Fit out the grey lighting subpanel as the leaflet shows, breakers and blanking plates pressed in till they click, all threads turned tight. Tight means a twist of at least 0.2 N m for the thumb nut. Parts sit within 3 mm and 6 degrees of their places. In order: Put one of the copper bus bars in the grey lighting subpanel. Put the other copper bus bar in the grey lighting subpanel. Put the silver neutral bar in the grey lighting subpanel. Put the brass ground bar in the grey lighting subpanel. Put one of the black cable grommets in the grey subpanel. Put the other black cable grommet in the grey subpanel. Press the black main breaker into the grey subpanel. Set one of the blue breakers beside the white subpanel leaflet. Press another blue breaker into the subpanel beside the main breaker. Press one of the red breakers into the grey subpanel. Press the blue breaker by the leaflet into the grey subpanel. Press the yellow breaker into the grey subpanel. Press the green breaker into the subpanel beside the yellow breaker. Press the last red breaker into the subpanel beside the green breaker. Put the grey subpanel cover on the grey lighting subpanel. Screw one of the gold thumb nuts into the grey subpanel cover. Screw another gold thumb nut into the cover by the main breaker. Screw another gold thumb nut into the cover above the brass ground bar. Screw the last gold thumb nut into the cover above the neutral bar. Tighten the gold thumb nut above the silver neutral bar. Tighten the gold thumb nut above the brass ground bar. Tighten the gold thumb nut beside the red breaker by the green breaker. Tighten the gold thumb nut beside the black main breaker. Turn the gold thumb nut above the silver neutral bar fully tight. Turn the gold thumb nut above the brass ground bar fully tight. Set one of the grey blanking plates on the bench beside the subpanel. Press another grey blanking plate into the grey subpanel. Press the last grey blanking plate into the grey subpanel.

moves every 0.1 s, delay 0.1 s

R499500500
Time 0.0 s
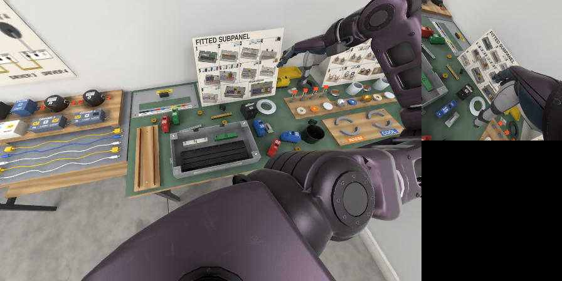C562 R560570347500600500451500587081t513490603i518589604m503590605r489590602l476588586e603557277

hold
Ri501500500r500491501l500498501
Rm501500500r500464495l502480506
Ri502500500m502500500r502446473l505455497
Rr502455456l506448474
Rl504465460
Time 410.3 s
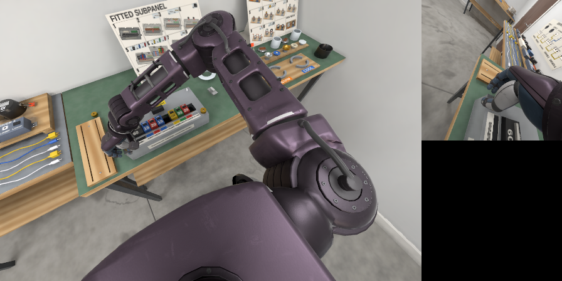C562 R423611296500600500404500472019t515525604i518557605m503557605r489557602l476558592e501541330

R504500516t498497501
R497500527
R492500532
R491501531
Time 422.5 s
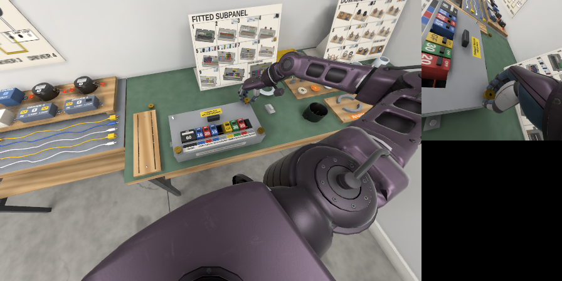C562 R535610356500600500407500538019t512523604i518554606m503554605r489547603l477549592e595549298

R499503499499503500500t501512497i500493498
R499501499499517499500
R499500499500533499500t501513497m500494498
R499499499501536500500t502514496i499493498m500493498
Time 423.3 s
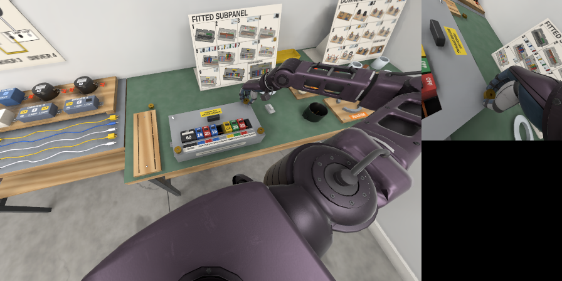C562 R535611356500600500430500572018t511524604i518553605m503554606r489547603l477549592e596549295

Rt502509498i500495499m500494498
Rt501504499i500498499m500498499
R501500500t500499500i500501500m500501500r500501500l500501500
R508500504t500498500i500502500m500503500r500503500l500503500
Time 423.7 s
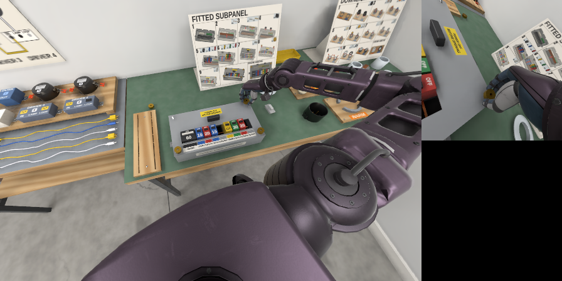C562 R535611356500600500430500572019t511523604i518554606m503555606r489547603l477549592e596549294

R516499508
R511499510
R498499509
R484499499
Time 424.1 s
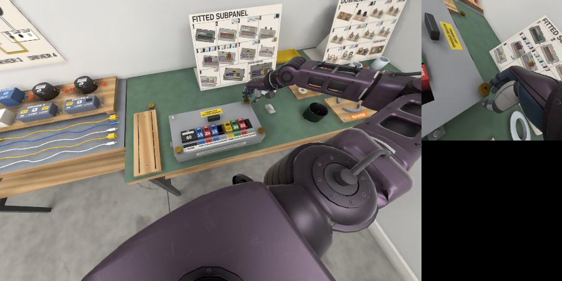C562 R539611360500600500430500572023t512521604i518557606m503557606r489549603l477551592e596549295

R478499487t500501500i500500499r500508500l500507500
R476500478
R475500475t505503500i500501500
R484500480t505505500
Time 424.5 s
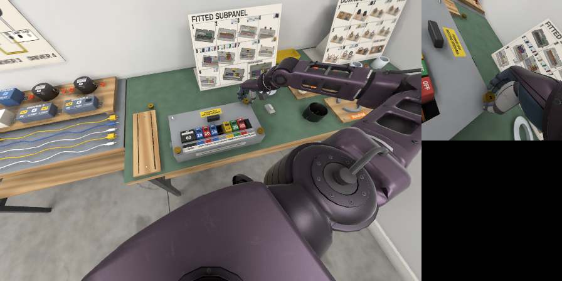C562 R531611355500600500430500572024t510520604i518556605m503557606r489556603l477557592e595549296

R499500487t502501500e504503490
R513500500m501500499e505504488
R521500512
R524500521
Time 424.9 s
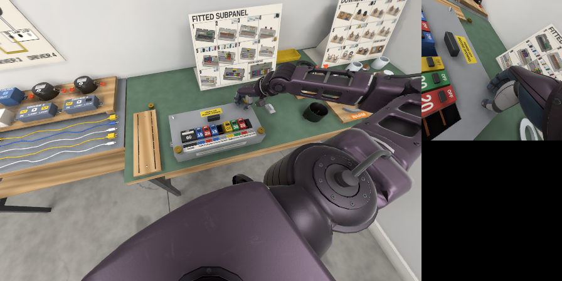C562 R531611352500600500430500572023t513522604i518557606m503557605r490560603l477558592e597550293

R525500523r500496499
R514500520m499495499
R499500513i499496499
R485500499m500499500
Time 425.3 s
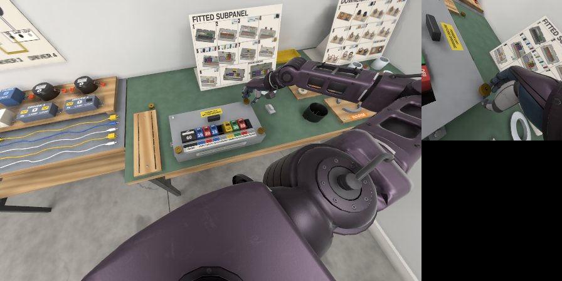C562 R538611360499600500430500572023t513522604i518558606m503557605r490557602l477558592e596550295

R479499486
R476499478
R474499475t504503500
R484500480t503504500
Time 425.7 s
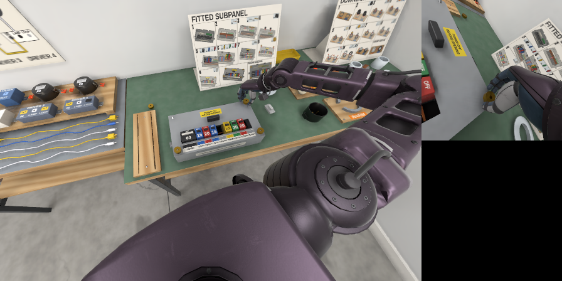C562 R531611355500600500430500572024t512520605i518557605m504556605r490557602l477558592e595550296

R499500488t501501500
R514500500
R521500512t499500500
R525500521
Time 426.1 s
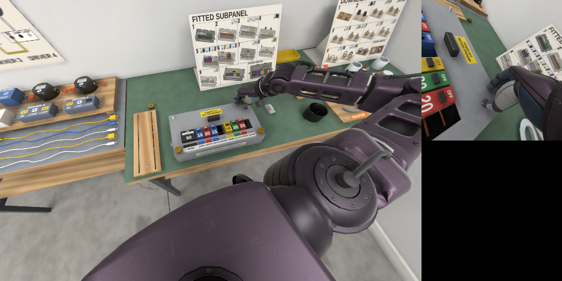C562 R531611352500600500430500572022t513522605i518556605m504556605r490560603l477558592e597550293

R525501523
R515501520
R499500513
R485499499
